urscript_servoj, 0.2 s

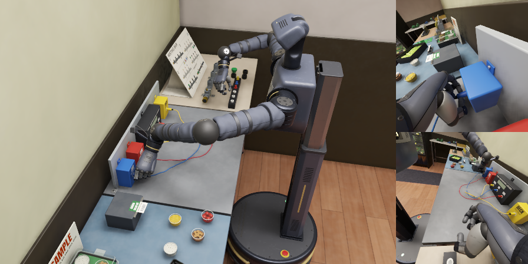R joints 62 81 -70 120 122 -65 -32, 338 -238 979, -38 15 -91, 37 93 0, 14, tips 17 26 107, 17 68 107, 6 44 74, -10 40 66, -21 39 60. L joints 96 41 -124 82 -121 78 -28, 635 392 894, 35 2 -94, 6 -100 0, 3, tips 15 -35 105, 18 -60 107, 7 -45 63, -10 -43 55, -22 -42 51. Torso joints 704. Base. Camera 142 1410 1985, 17 -77 -61, -98 -22 0
servoj([1.0751, 1.4148, -1.2157, 2.1029, 2.1325, -1.1409, -0.5563]) # right
rq_move(217) # right
set_thumb([0.017, 0.026, 0.107]) # right
set_index([0.017, 0.068, 0.107]) # right
set_middle([0.006, 0.044, 0.074]) # right
set_ring([-0.010, 0.040, 0.066]) # right
set_little([-0.021, 0.039, 0.060]) # right
servoj([1.6690, 0.7204, -2.1620, 1.4255, -2.1183, 1.3567, -0.4836]) # left
rq_move(247) # left
set_thumb([0.015, -0.035, 0.105]) # left
set_index([0.018, -0.060, 0.107]) # left
set_middle([0.007, -0.045, 0.063]) # left
set_ring([-0.010, -0.043, 0.055]) # left
set_little([-0.022, -0.042, 0.051]) # left
set_torso([0.704])
set_base([0.000, 0.000, 0.0000])

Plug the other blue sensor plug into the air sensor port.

servoj([1.0759, 1.4136, -1.2151, 2.1031, 2.1320, -1.1412, -0.5543]) # right
set_thumb([0.017, 0.027, 0.106]) # right
set_little([-0.020, 0.039, 0.060]) # right
servoj([1.6696, 0.7252, -2.1641, 1.4325, -2.1212, 1.3559, -0.4849]) # left
rq_move(232) # left
set_thumb([0.015, -0.029, 0.106]) # left
set_index([0.018, -0.064, 0.107]) # left
set_middle([0.007, -0.045, 0.064]) # left
set_ring([-0.010, -0.043, 0.056]) # left
set_little([-0.022, -0.041, 0.051]) # left
set_base([0.000, 0.000, -0.0003])
